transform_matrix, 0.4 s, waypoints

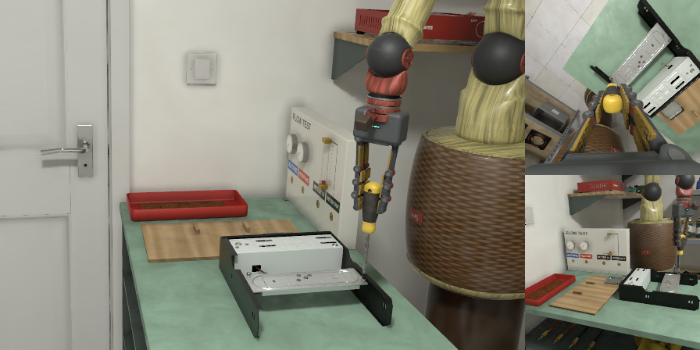R 428 224 231, 1 -1 -100, 69 -73 2, 31. Camera 976 1344 620, -27 -92 -27, -96 26 5
matrix: 0.727 0.686 0.011 0.428 0.686 -0.727 -0.012 0.224 -0.001 0.016 -1.000 0.231; gripper: 0.031

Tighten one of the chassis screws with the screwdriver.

matrix: 0.486 0.874 0.011 0.429 0.874 -0.486 -0.010 0.223 -0.003 0.014 -1.000 0.239; gripper: 0.022
